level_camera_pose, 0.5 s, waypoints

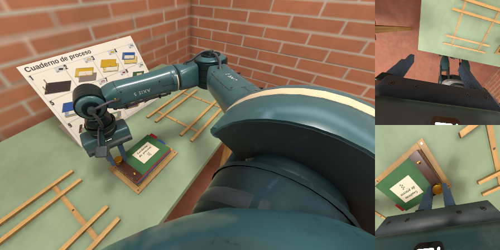R -211 410 290, 0 100 -1, -83 0 -56, 24. L -390 144 -149, 0 100 0, 59 0 81, 110. Base. Head -54 43. Camera 466, 0 68 73, 100 0 0
R447602323500600499417500444024 L403536213500600500559500581110 B500500500 E500500

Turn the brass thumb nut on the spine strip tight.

R447603323500600499416501554014
